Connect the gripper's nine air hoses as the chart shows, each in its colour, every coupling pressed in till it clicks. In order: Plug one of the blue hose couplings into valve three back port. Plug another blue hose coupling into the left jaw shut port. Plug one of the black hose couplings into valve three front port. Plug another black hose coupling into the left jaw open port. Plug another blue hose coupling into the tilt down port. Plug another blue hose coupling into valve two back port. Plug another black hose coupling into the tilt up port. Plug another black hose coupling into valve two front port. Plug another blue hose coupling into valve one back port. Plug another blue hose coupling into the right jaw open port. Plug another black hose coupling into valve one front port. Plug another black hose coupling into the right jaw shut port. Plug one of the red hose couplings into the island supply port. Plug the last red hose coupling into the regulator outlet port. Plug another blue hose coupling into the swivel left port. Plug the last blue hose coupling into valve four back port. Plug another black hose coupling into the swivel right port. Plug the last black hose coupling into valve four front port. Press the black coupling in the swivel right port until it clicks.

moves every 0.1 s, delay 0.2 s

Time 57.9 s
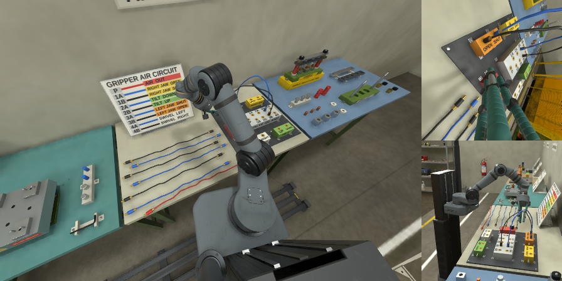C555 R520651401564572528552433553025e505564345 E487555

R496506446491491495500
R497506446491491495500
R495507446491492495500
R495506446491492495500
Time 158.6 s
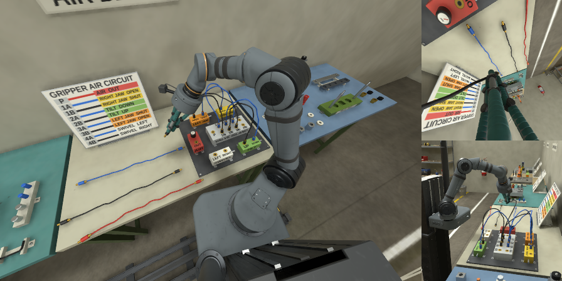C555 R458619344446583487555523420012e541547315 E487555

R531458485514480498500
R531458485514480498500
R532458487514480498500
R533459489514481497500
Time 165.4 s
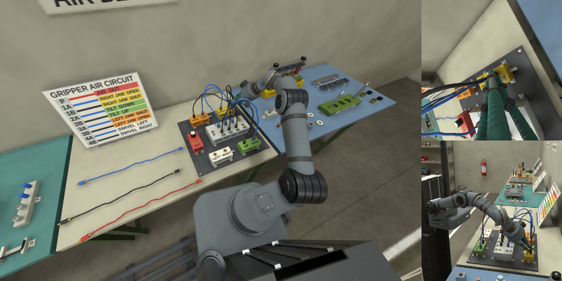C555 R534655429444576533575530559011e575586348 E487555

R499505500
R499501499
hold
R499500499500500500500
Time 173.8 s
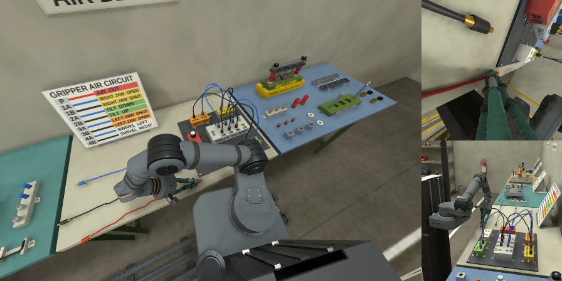C555 R483673303568567529497463593012e473582291 E487555

R500500500
hold
hold
hold
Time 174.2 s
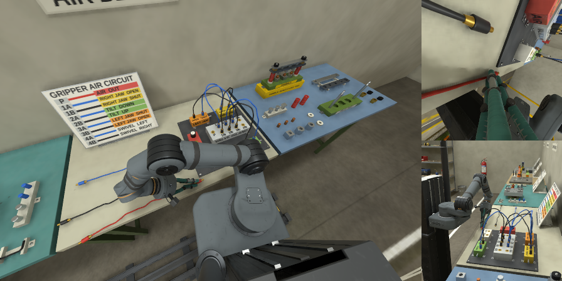C555 R483673303568567529497463593012e473582291 E487555

R501493503500502502500
R502485507501504505500
R504475512502505508500
R506468516503506510500
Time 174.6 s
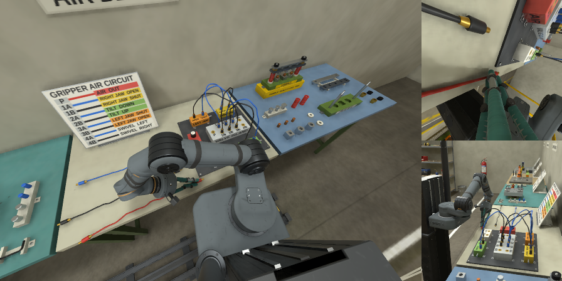C555 R483671304567569528500463593012e474580292 E487555

R510465517503508511500
R518466518503510513500
R530474517503512514500
R541482515502514516500
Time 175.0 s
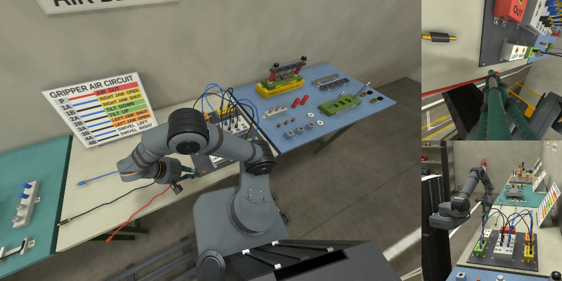C555 R487657311557578524516461591012e488566298 E487555

R547486513501514517500
R549488513500514517500
R548489514500515517500
R546489516500515518500
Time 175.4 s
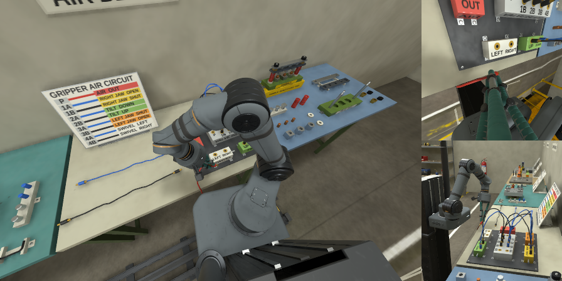C555 R504650317539590517543466584011e519551302 E487555

R543488520502516519500
R537487525504516520500
R524488531505516520500
R511489537507516519500
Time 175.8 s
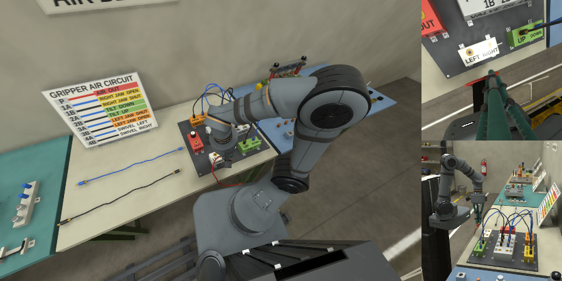C555 R524645325515598512569481570011e553542296 E487555

R496489544509515518500
R484489547511514518500
R475491548512513517500
R470493547512513516500
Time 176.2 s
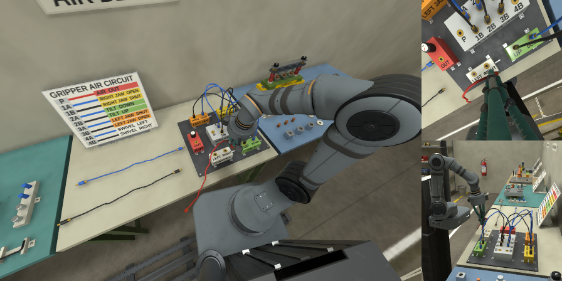C555 R526640342490597521586498551011e568540287 E487555

R468498544511512517500
R469505540511512518500
R474514533509512518500
R479520524507511517500
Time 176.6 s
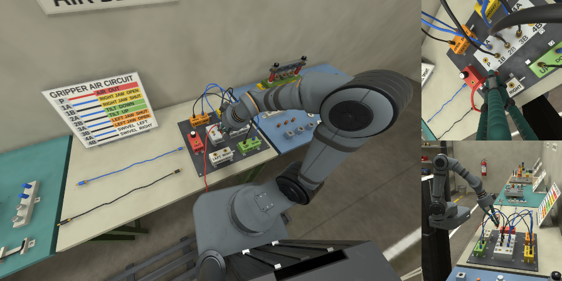C555 R515639362473588540593513534011e565541292 E487555

R485521516505508514500e485514517
R490517508503505510500
R494510504501502505500
R497504500500501502500
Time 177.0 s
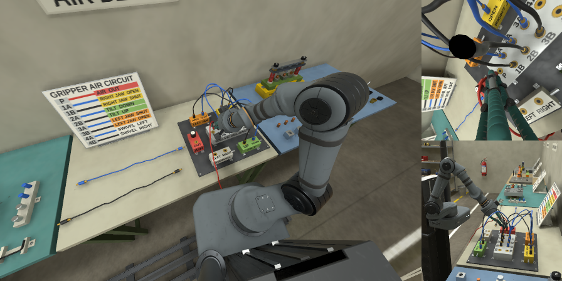C555 R507646372462576553593531522011e558546300 E487555

hold
hold
hold
hold
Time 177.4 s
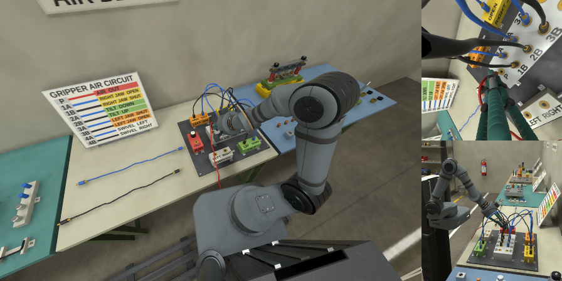C555 R507648372461574554592533521011e556547302 E487555

hold
hold
hold
hold
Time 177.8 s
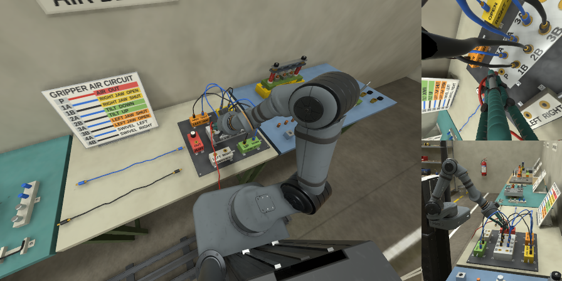C555 R507648372461574554592533521011e556547302 E487555

hold
R501504500e496497506
R503507499499500500500
R502508499
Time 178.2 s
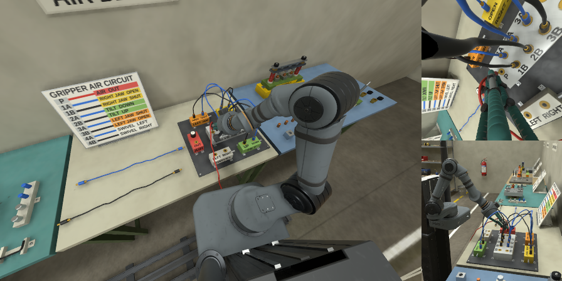C555 R507648372461574554592533521011e556547302 E487555

R501507500
R500505500
R500506500
R500507500
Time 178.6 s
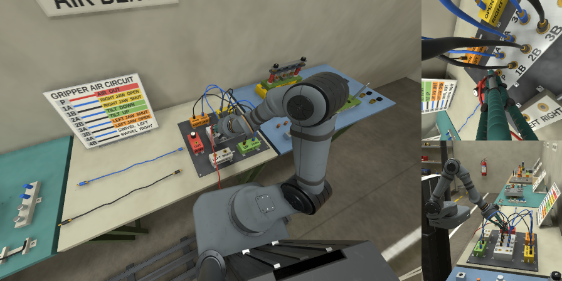C555 R507653372461575554592533520011e555549305 E487555

R500508500
hold
hold
hold
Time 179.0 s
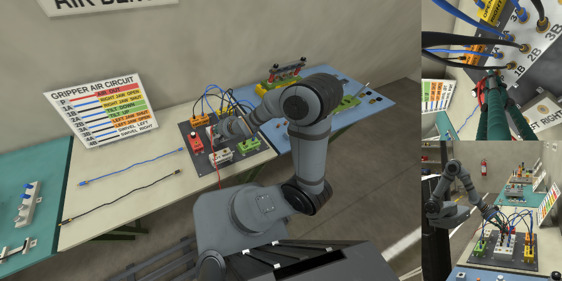C555 R507655372461574554592534520011e554550307 E487555

R500503500
R500506500500500499500
R499510501
R499513501
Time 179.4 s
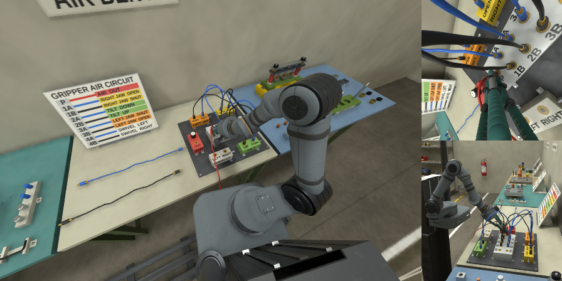C555 R507656372461574554592533521011e554551307 E487555

R499515501498500499500
R500514501
hold
R500507500
